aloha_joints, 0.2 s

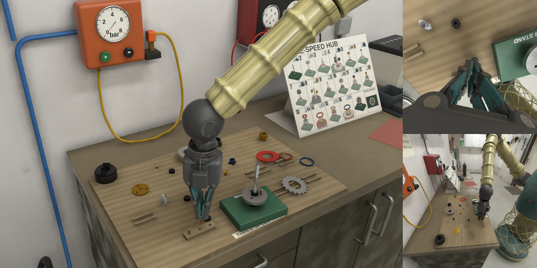R joints 136 20 35 113 -52 -49 118, 661 -79 63, -1 0 -100, -87 -49 1, 4. Torso joints 591. Camera 251 449 654, 53 -68 -51, -78 -62 1
[2.377, 0.341, 0.610, 1.978, -0.914, -0.853, 2.053, 0.03, 0.591]

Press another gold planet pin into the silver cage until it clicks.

[2.381, 0.395, 0.629, 1.977, -0.940, -0.902, 1.915, 0.00, 0.591]
